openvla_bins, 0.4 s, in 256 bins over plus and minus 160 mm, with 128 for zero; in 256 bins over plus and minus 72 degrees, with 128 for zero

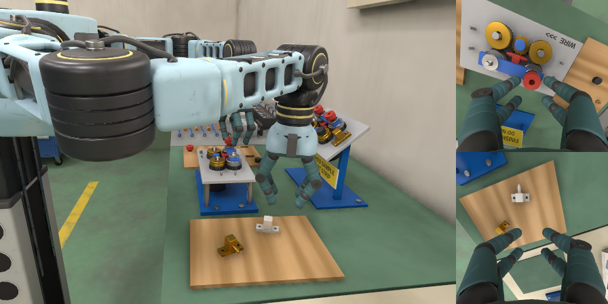R 104 75 552, -3 94 35, 98 9 -18, 31, tips 19 -23 131, 19 24 131, -19 23 131, -19 -23 131. L 21 -40 849, -4 94 34, -48 -31 82, 34, tips 18 25 131, 19 -25 131, -19 -25 131, -19 24 131. Base. Camera 392, 3 -94 -34

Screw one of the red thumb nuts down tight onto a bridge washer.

128 128 128 128 128 128 70 128 128 128 128 128 128 128 128 128 128 128 128 117 126 133 131 45 98 77 128 128 128 128 128 128 128 128 128 128 128 128 128 128 128
